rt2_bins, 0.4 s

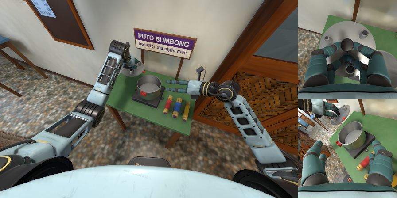R 492 -116 240, 53 70 -48, 49 -71 -50, 112, tips 19 -66 131, 19 66 131, -19 66 131, -19 -66 131. L 686 154 211, 59 -3 -81, -6 -100 -1, 22, tips 18 19 130, 19 -20 131, -19 -4 130, -19 5 130. Camera 127 4 628, 57 3 -82, 6 -100 0

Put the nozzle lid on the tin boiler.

0 128 128 128 128 128 128 0 128 128 128 128 128 128 128 128 128 128 128 128 121 105 139 128 129 68 238 128 128 128 128 128 128 128 128 128 128 128 128
